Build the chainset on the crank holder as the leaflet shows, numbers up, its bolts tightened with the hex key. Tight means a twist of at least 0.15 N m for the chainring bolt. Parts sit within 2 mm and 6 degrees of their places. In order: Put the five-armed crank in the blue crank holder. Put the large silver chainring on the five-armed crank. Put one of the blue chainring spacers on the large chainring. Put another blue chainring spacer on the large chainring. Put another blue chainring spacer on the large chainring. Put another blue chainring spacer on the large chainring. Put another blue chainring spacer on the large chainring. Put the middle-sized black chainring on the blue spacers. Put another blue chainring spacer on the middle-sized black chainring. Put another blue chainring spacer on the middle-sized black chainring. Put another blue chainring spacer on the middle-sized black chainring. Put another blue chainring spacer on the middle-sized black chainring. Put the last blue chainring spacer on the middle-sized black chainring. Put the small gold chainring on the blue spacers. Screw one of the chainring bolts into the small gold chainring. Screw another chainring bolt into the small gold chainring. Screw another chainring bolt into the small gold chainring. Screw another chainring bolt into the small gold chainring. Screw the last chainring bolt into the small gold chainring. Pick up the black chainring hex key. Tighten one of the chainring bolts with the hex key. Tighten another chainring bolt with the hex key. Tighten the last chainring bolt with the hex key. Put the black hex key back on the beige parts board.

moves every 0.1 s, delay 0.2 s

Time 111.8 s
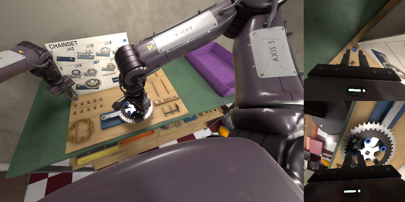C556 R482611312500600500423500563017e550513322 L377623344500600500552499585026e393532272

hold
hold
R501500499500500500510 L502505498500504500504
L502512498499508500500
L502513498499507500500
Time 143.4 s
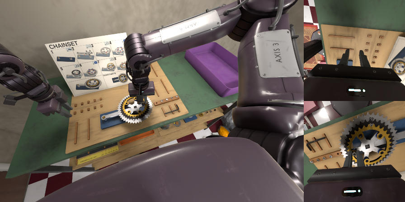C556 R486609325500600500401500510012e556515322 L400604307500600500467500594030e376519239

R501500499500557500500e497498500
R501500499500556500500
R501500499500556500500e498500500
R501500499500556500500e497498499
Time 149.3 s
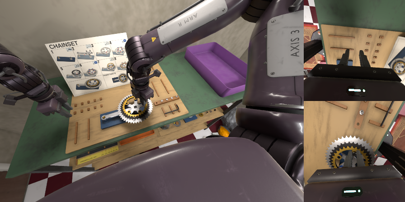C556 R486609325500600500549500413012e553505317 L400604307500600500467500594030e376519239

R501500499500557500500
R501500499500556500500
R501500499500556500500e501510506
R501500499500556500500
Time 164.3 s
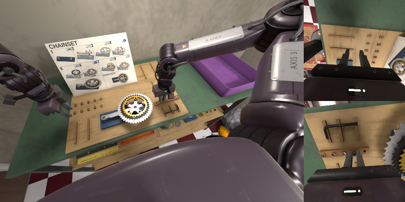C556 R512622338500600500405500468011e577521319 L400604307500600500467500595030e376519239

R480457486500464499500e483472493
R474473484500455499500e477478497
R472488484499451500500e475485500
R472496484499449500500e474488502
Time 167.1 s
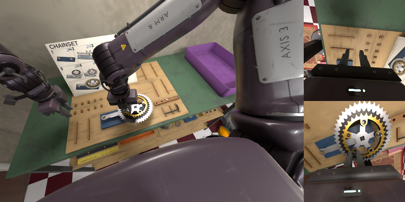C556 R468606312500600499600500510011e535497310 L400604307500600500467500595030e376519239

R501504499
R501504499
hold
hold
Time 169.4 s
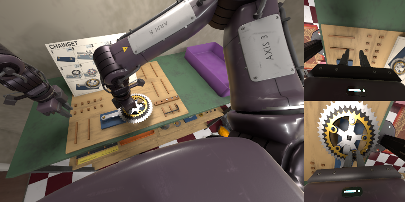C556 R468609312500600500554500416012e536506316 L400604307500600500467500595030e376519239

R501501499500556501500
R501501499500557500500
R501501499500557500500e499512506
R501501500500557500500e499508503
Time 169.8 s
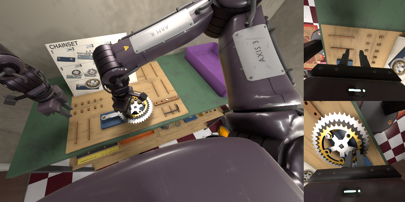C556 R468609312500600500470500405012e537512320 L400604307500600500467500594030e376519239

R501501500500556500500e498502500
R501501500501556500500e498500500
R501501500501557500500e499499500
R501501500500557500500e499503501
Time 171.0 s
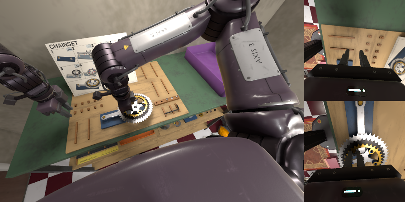C556 R468609312500600500479500598012e538514322 L400604308500600500467500594030e376519240

R502501499500556500500
R502501499500552500510e500509504
R502501499499532500507
R502501499499511500500
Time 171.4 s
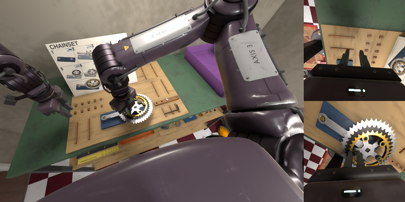C556 R468609312500600500561500580012e538516322 L400604307500600500467500595030e376519240

hold
hold
hold
R501499500500496500500
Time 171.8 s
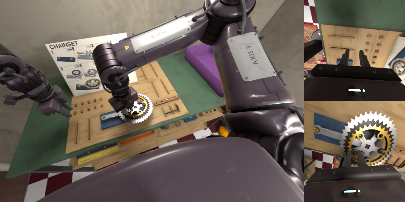C556 R468609311500600499575500567019e538517323 L400604307500600500467500595030e376519239

R501499499500475500500
R501499499500454500500e496489494
R501499499500445500500
R501499499500444500500
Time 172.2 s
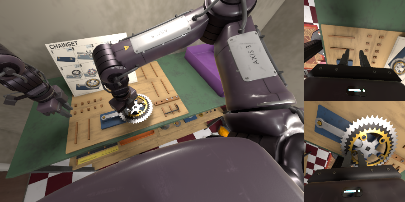C556 R468609311500600499554501584019e538516322 L400604307500600500467500595030e376519239

R502499499500444500500e497487493
R502500500500444500500
R501500500500444500500e496486491
R501499499500443501500
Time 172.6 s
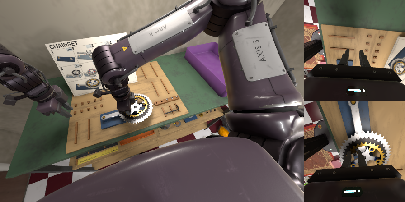C556 R468609312501600500471501596019e536510319 L400604307500600500467500595030e376519239

R501499499500443501500
R502499499500444500500e494486489
R502499500500444500500
R501499500500444500500
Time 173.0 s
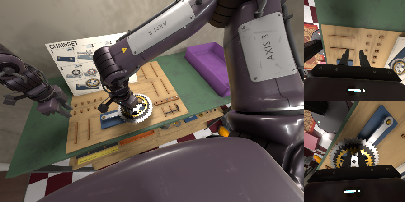C556 R468609311501600500408501539019e535505316 L400604307500600500467500594030e376519239

R501500499500444500500e494488488
R501500499500444501500
R501499499500444501500
R501499500500444500500e492488486
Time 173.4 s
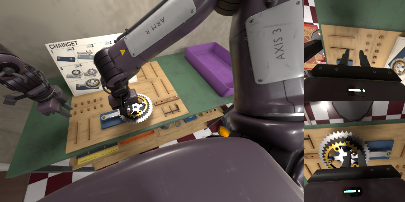C556 R468609312501600500411501455019e533498310 L400604307500600500467500594030e376519239

R501499500500444500500
R501499499500443500500
R501499499500444500500e491490485
R502500499500444500500
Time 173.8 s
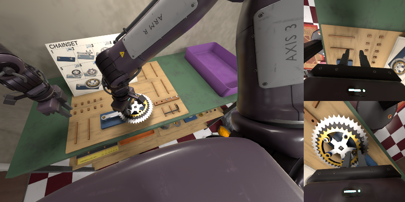C556 R468609312500600500488500401019e529492302 L400604308500600500467500595030e376519240

R502500499500444500500e496496494
R501499499499444500500e500502503
R501499499499444500500e500503504
R501500500500444501500e499501501
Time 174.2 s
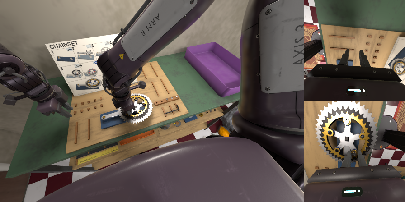C556 R468609312500600500568500427019e528489299 L400604308500600500467500594030e376519240

R501500500500443500500e499501502
R502499499500448500490
R501499499500468500500
R501499499500489500500
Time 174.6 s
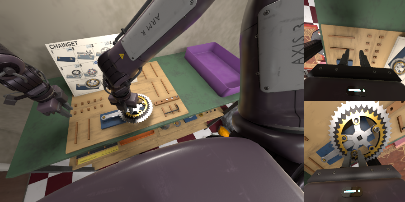C556 R468609312500600499600500503019e527489298 L400604307500600500467500595030e376519239

hold
hold
hold
hold
hold
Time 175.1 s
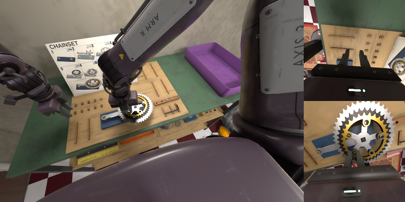C556 R468609312500600499599500512013e527489297 L400604308500600500467500594030e376519240

hold
hold
R501499500
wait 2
R501499500501524500500
R501499500501548500500
R502499500500556501500
R502499500500556501500
R501499500500556500500
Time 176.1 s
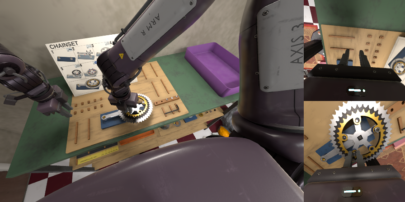C556 R468609312500600500597500476013e528491301 L400604308500600500467500594030e376519240

R501499499500557500500
R501499499500556500500e504512512
R501499499500556500500
R501499499501556500500
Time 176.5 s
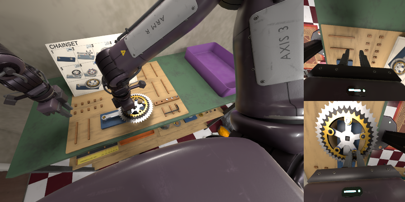C556 R468609312500600500543500410013e532496308 L400604308500600500467500594030e376519239

R501499499501556500500
R501499499500556501500e503513511
R501499499500556501500
R501499499500556500500
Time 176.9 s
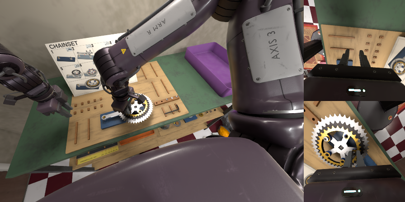C556 R468609312500600501449501414013e535503314 L400604307500600500467500595030e376519239

R501499499500556500500e502513509
R501499499500556500500
R501499499500556500500
R501499499500557501500e502513507
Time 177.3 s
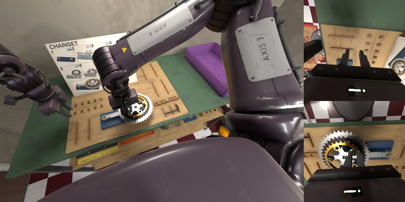C556 R468610312501600500404501472013e536508318 L400604307500600500467500595030e376519239

R501499499500557500500
R501499499500556500500
R501499499500556500500e500503501
R501499499500556500500e499499499
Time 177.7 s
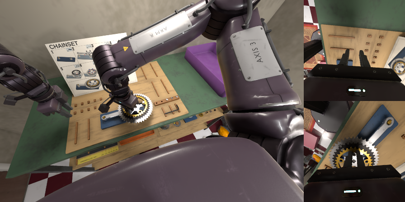C556 R468609312501600500417501556013e537514321 L400604307500600500467500594030e376519239

R501499499501556500500e499500500
R501499499500556500500e500501501
R501499499500556501500
R501499499500557501500e500503501
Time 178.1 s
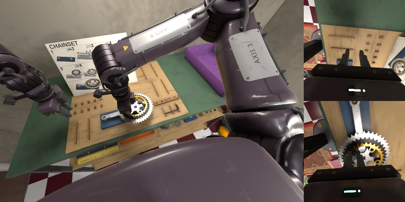C556 R468609312501600500490500599012e537515322 L400604307500600500467500595030e376519239

R501499499500553500510e499498499
R501499499500532500506
hold
R501499500500501500500
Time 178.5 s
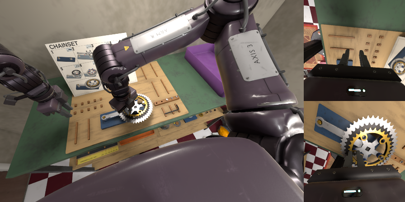C556 R468610312500600499568500573012e538516322 L400604307500600500467500594030e376519239

hold
hold
R501500499500496500500
R502500499500476500500
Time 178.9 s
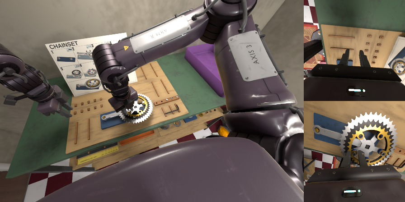C556 R468609312500600499574500567022e538516322 L400604307500600500467500594030e376519239

R502499499500454500500e498489494
R501499499500445501500
R501499499500444501500e497487493
R502499499500444500500
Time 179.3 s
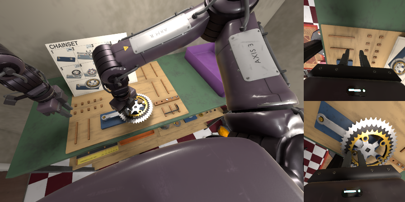C556 R468609312501600499545500589018e537513321 L400604307500600500467500594030e376519239

R501499500500444500500
R501500499500443500500e494487490
R501500500500444500500
R502499499500444500500
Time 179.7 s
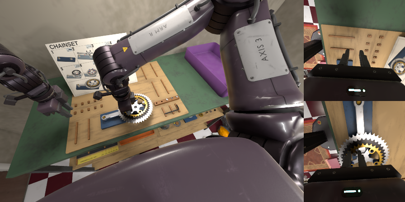C556 R468610312501600500451501587018e535506317 L400604307500600500467500594030e376519239

R502499499500444500500e495486489
R501499500500444501500
R501499500500444501500
R501499499500444500500e493487487
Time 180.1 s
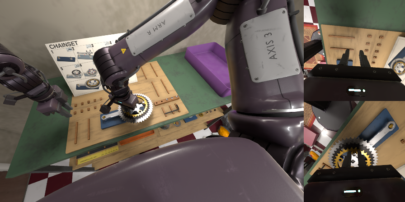C556 R468609312501600500404501529018e534502313 L400604307500600500467500594030e376519239

R501499499500443500500
R501499499500443500500
R501500499500444501500e492488486
R502500499500444501500
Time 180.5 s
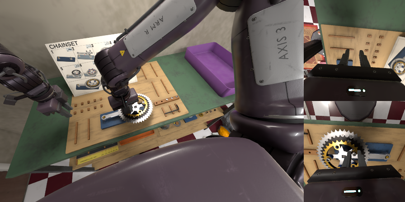C556 R468609312501600500416501445018e532496307 L400604307500600500467500595030e376519239

R502499500500444500500
R501499500500444500500
R501499499500444500500e496497493
R501499499500444500500e499501500
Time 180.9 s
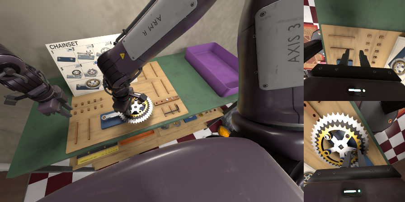C556 R468610312500600500488500401018e528491301 L400604308500600500467500594030e376519240

R501499499500444500500e499501501
R502500500500444500500e498501501
R502500499500444500500e499502502
R501499499499444500500
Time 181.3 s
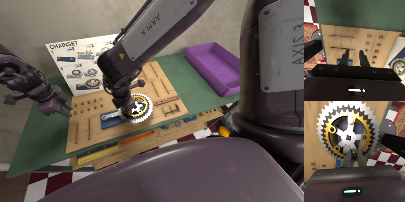C556 R468609312500600500568500427018e528489299 L400604308500600500467500595030e376519240

R501499499499447500491
R501499499500468500500
R501500499500490500500
hold
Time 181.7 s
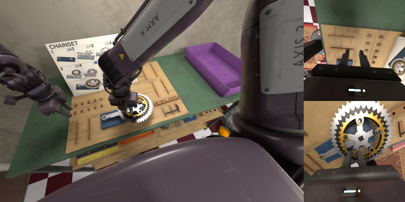C556 R468609312500600499600500509018e526488296 L400604307500600500467500595030e376519240

hold
hold
hold
R501499500501500500497
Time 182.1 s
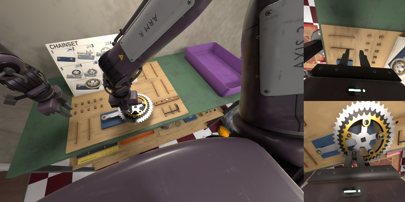C556 R468610312500600499599500512012e526488296 L400604308500600500467500594030e376519240

R501499500501500500497
R501499500500500501497
R501499500500500501497
R501499500500504500505
R501499500500524500500
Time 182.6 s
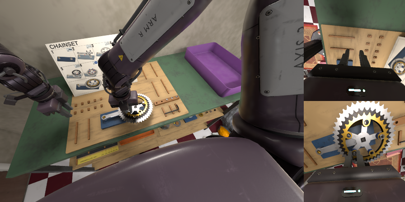C556 R468610312500600500599500512012e526488296 L400604308500600500467500595030e376519240

R501499500500545500500
R501499500500555500500
R501500500501556500500
R502500499501556500500
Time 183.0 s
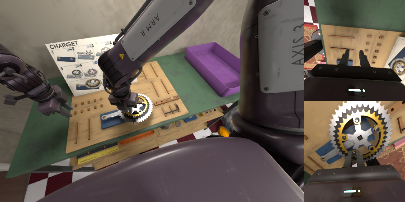C556 R468610312500600499597500476012e528490299 L400604308500600500467500594030e376519240

R502499499500556501500
R501499500500556501500e505512513
R501499500500556500500
R501499499500557500500
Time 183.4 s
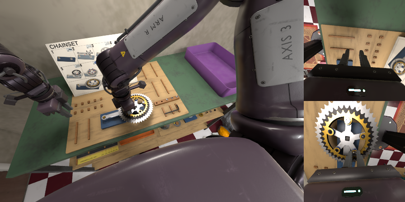C556 R468610312500600500544500410012e532495307 L400604308500600500467500594030e376519240

R501499499500557500500
R501499499500556500500e502513511
R501499499500556500500
R501499499500556500500
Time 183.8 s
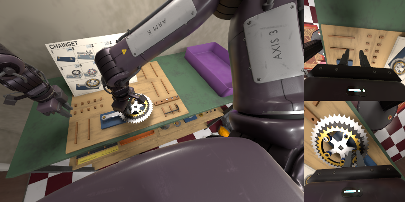C556 R468610312500600500459500409012e534501313 L400604307500600500467500595030e376519239

R501499499500556500500e502513509
R501499499500556500500
R501499498500556500500
R501499498500556500500e501514508
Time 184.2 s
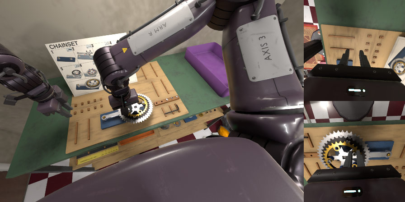C556 R468610312500600500404500472012e536507317 L400604307500600500467500594030e376519239

R501499499500556500500
R501499499500556500500
R501499499500556500500e501510505
R501499499500557500500e501501501
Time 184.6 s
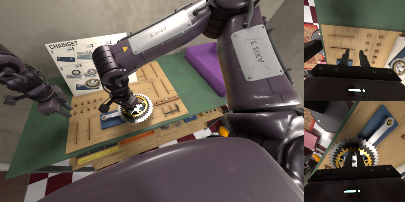C556 R468610312501600500417501556012e537513321 L400604307500600500467500595030e376519239

R501499499500557500500e500502501
R501500499500556500500e500500500
R501499499500556500500e500500500
R501499499501556500500
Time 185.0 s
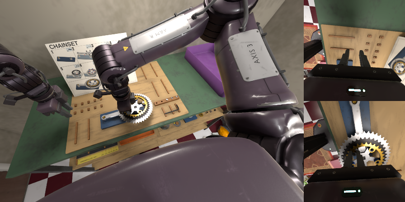C556 R468610312501600500490500599012e537515322 L400604307500600500467500594030e376519239

R501499500501552500510e501511505
R501499500500532501506
R501500500500511501500
hold
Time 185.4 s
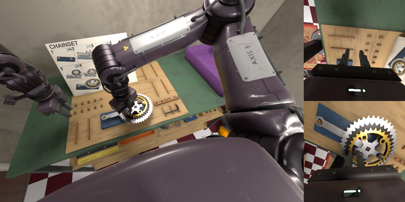C556 R468610312501600500567500574012e538518323 L400604307500600500467500594030e376519239

R501499499500496500500
R501499499500475500500
R502499499500454500500e497489495
R502500499500445500500
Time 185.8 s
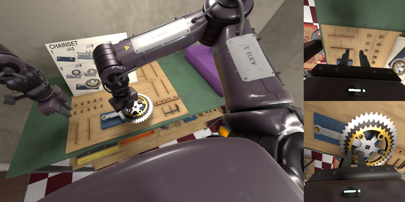C556 R468610312500600499573500569018e538518323 L400604307500600500467500594030e376519239

R501499499500444500500e496487493
R501499499500444500500
R502499499500444500500e496487492
R502500499500444500500
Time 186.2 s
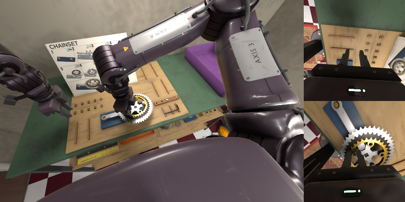C556 R468610312501600500503500600018e537513321 L400604307500600500467500594030e376519239

R501500500500443500500e495487491
R501499500500443500500
R501499499500444501500
R501499499500444501500e495486490
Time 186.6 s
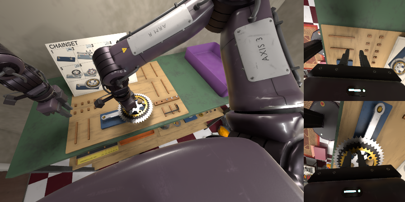C556 R468610312501600500426501567018e535507317 L400604307500600500467500594030e376519239

R501499500500444500500
R501499499500444500500
R501500499500444500500e494488488
R502499500500444500500
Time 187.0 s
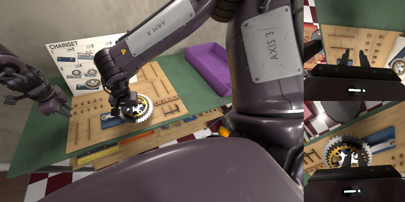C556 R468610312501600500401501486018e533501312 L400604308500600500467500595030e376519239

R502499499500444500500
R501499499500444501500e493489486
R501499500500443501500
R501499500500443500500
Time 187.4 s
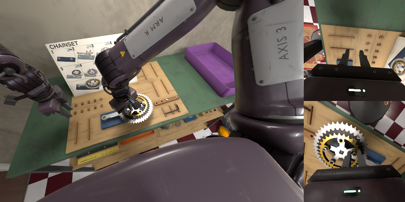C556 R468610312500600501447501415018e531495307 L400604307500600500467500594030e376519240

R501500499500444500500
R501500499500444500500e494496492
R502499499500444500500e496498496
R502499499500444500500e497500498
